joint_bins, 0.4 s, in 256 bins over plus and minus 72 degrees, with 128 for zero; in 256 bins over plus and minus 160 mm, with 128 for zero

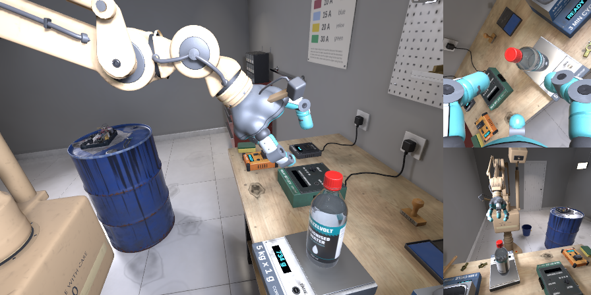R joints 4 21 116 0 50 169, 699 -48 386, 64 -4 -76, -76 -14 -63, 71, tips 0 -46 120, 40 23 120, -40 23 120. Torso joints 265. Camera 562 -408 571, 4 89 -45, 99 -10 -10

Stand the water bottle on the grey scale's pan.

128 124 128 128 128 128 188 128 118 128 136 133 128 120 133 128 128
